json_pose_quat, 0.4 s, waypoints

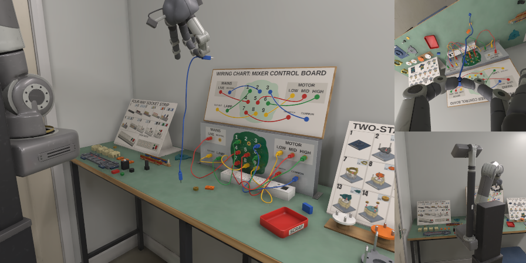R 323 -415 469, 37 -29 -88, 71 70 6, 4, tips 0 -16 159, 30 126 155, 0 11 161, -30 126 156. Base. Camera -404 -715 416, 90 39 -22, 39 -92 -1
{"arm": {"position": [0.323, -0.415, 0.469], "rotation": [0.234, 0.380, 0.893, -0.063], "gripper": 0.004, "thumb": [0.000, -0.016, 0.159], "index": [0.030, 0.126, 0.155], "middle": [0.000, 0.011, 0.161], "ring": [-0.030, 0.126, 0.156]}, "base": [0.000, 0.000, 0.000]}

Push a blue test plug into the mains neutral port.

{"arm": {"position": [0.304, -0.458, 0.465], "rotation": [0.252, 0.284, 0.924, -0.038], "gripper": 0.000, "thumb": [0.000, -0.001, 0.149], "index": [0.030, 0.126, 0.156], "middle": [0.000, -0.010, 0.147], "ring": [-0.030, 0.126, 0.155]}}
